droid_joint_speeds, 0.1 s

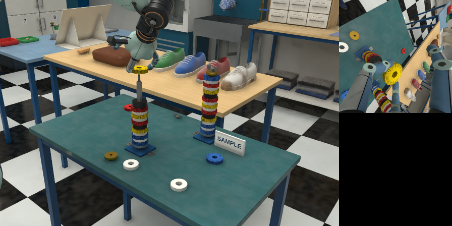R joints 38 28 89 44 79 -86, 467 -174 308, 21 63 -75, 81 31 49, 88, tips 0 -13 147, 71 41 147, -53 31 147. Torso joints 279. Base. Camera -248 -930 612, 70 58 -41, 65 -76 2

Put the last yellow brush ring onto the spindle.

[0.01, -0.01, 0.07, 0.02, -0.07, -0.13, 0.48, 0.000, 0.000, 0.000, 0.000, 0.000, 0.000, 0.000, 0.000, 0.000, 0.000, 0.000, 0.000, 0.00]
